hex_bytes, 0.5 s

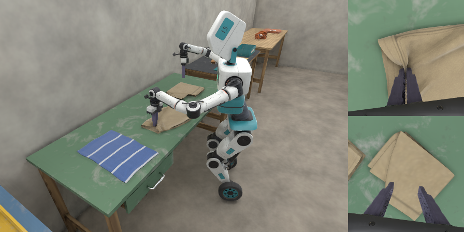R 72 703 1847, -1 100 1, 5 -1 100, 60. L -155 855 1282, -7 100 4, 53 0 85, 5. Base. Camera 1681, -1 52 85, 100 2 0

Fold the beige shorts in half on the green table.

80080080080080080088E7FC7C38057ED7DF7FFA66800800800
